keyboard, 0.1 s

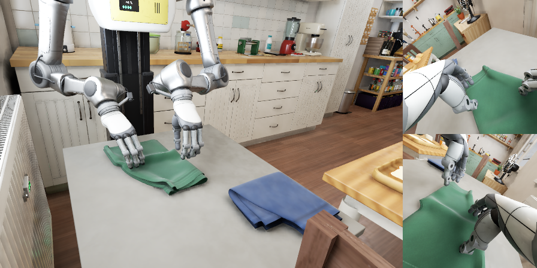R -186 387 647, 22 98 -2, 55 -14 -82, 84, tips 10 1 134, 25 101 135, 7 101 135, -11 102 131. L -34 343 626, -6 100 -6, -51 2 86, 40, tips 14 -23 134, 25 -78 135, 6 -79 135, -11 -79 132. Base. Camera 414, 3 41 91, 100 -7 0

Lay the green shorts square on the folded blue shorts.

R> x1 L> a3 f2 w13 k1
